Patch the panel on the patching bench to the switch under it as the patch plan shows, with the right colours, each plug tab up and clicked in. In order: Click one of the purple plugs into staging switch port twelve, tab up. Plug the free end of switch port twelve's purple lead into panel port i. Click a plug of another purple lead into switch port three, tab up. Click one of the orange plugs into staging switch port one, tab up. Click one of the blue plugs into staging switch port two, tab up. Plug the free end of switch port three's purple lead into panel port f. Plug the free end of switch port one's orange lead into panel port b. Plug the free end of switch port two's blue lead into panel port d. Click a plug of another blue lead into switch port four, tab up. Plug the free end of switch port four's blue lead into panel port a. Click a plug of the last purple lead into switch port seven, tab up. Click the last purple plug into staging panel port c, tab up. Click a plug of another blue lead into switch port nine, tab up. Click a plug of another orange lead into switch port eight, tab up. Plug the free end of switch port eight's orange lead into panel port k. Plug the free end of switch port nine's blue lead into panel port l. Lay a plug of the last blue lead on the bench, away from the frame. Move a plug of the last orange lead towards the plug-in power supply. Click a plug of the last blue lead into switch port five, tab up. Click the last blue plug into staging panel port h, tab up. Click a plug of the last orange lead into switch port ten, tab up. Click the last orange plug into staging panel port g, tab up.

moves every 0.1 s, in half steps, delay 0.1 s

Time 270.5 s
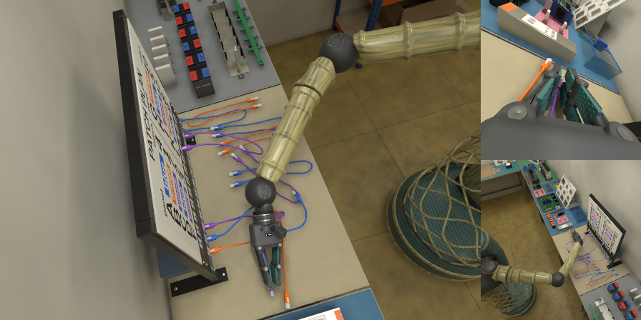C562 R494724280507538408405473481010e552682433

R506468528496500512500
R510470556494502524500e516500572
R512474582492504536500e526506598
R508460594492504546500e532496610
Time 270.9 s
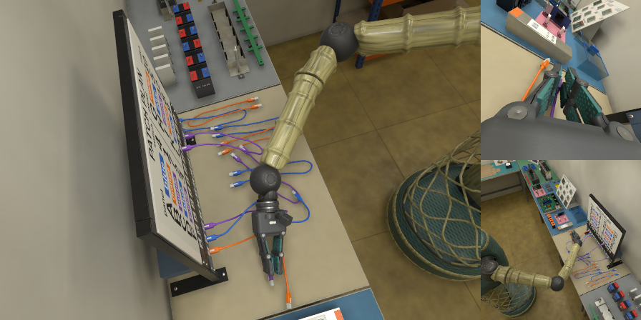C562 R495718291499535406411456484010e555680448

R502440592492504550500e534490604
R498428588492504550500
R498424586492504550500
R494422588492504550500
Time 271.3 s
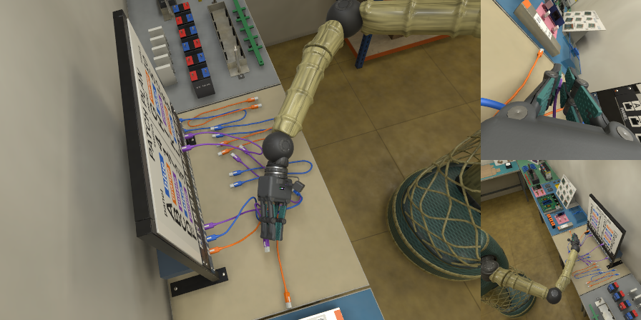C562 R495706308486528405430429489010e561677465

R492424588492504552500
R492426584494504552500e550516574
R492426582494506550500e550520566
R492426582496506550500e552524562
